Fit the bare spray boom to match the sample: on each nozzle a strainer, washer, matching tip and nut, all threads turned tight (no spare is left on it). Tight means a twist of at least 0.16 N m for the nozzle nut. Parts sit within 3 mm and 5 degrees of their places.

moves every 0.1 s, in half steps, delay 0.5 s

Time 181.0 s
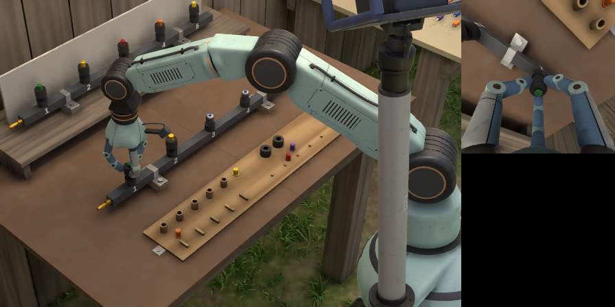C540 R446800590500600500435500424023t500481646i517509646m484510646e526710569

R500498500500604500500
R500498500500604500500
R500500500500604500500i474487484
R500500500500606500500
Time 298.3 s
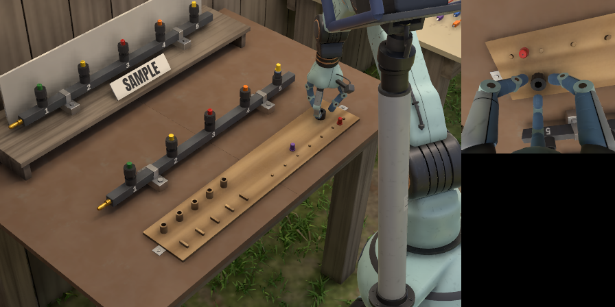C540 R568816669500600500401500486039t500473646i524514647m476513646e579692609

hold
Rt500504500i496498500m504498500
Rt500504500i496498500m504498500
Rt500504500i496498500m504498500
Rt500504500i496498500m504498500
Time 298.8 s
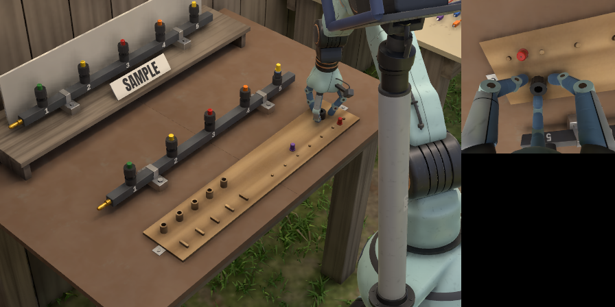C540 R568817669500600500401500486039t500473646i524514647m476513646e579692610

Rt500499500i499499500m501500500
Rt500507497i489494495m511494495
Rt500515493i480488488m520488488
Rt500521489i474485482m526485483
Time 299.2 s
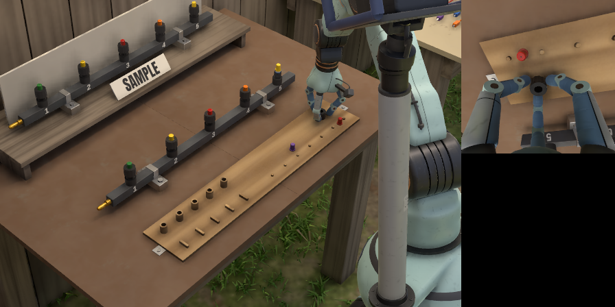C540 R568817669500600500401500486029t500478646i520511647m480511646e579692610

hold
R500496500i475487484
R500490500
R500486500t500519490m524486484
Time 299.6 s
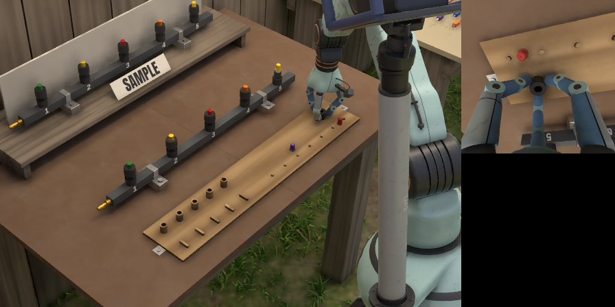C540 R568817669500600500401500486025t500479646i518510647m482510646e579692610

R497478503500492500500
R492466507500476500500
R481456514500466500500
R466446528500462500500
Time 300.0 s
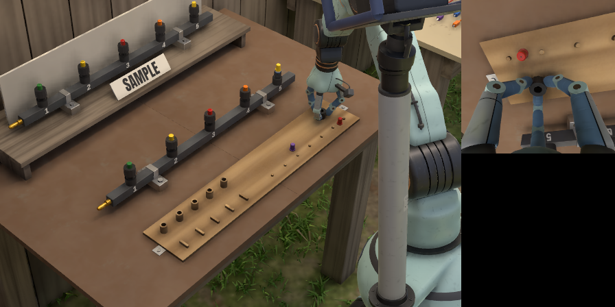C540 R568817669500600500401500486023t500481645i517509646m483509646e579692609

R453442541500462500500
R446444550500462500500
R441450551500464500500
R438452554501462502500
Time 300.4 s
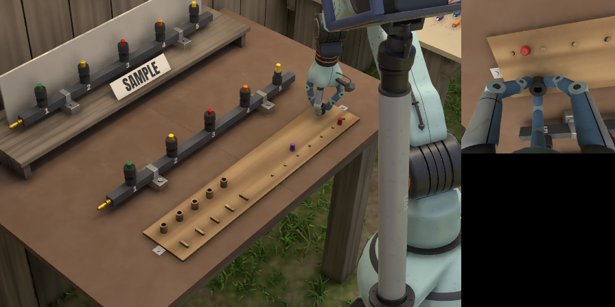C540 R567811670500600500403500475023t500481645i517510646m483509646e580689607

R441454551501462502500
R444458549500462500500
R452468542500466500500
R461476534501468502500
